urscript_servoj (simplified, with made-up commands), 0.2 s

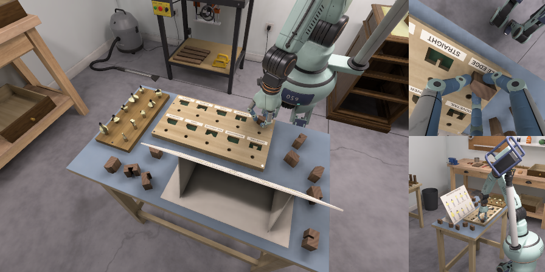R joints 21 16 125 7 30 -117, 338 -135 26, -1 0 -100, -1 100 0, 25, tips 0 -19 146, 19 10 146, -19 10 146. Torso joints 215. Base. Camera 912 -146 612, -57 -23 -79, -36 93 -1
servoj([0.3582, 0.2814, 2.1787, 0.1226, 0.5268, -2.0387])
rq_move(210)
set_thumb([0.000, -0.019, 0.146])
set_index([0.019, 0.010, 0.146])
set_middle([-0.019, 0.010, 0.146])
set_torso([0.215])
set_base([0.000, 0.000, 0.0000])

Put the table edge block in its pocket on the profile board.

servoj([0.3574, 0.2818, 2.1793, 0.1217, 0.5254, -2.0371])
rq_move(207)
set_thumb([0.000, -0.021, 0.146])
set_index([0.021, 0.011, 0.146])
set_middle([-0.021, 0.011, 0.146])
